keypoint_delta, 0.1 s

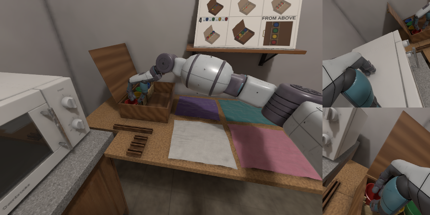R -133 316 607, -22 97 6, -91 -23 34, 18, tips 21 39 153, 29 77 155, 5 78 154. L -486 115 153, 0 100 0, 20 0 -98, 119, tips 21 14 152, 30 -130 154, 6 -130 154. Base. Head -12 31. Camera 1328, 0 52 85, 100 0 0

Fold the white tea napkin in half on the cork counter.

R500494500496499501504501498t500500500i500500500m500500500 B500500500 E500500
